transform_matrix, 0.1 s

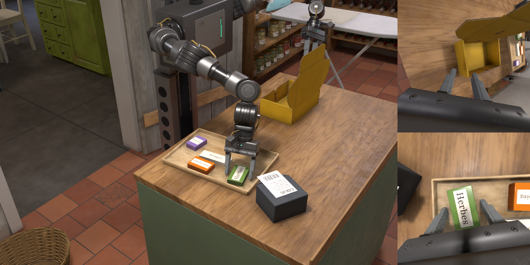R 662 -504 25, 11 -32 -94, -95 -31 0, 75. L 530 223 186, 21 -53 -82, -38 -82 43, 36. Base. Camera 1315 -1429 920, -56 63 -54, 76 65 -4
right matrix: 0.292 -0.950 0.109 0.662 -0.893 -0.311 -0.324 -0.504 0.342 -0.002 -0.940 0.025; gripper: 0.075
left matrix: 0.903 -0.377 0.208 0.530 -0.219 -0.818 -0.532 0.223 0.371 0.435 -0.821 0.186; gripper: 0.036
base: 0.000 0.000 0.000

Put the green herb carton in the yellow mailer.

right matrix: 0.293 -0.950 0.110 0.662 -0.893 -0.313 -0.324 -0.504 0.342 -0.003 -0.940 0.025; gripper: 0.071
left matrix: 0.903 -0.377 0.208 0.530 -0.219 -0.818 -0.532 0.223 0.370 0.435 -0.821 0.186
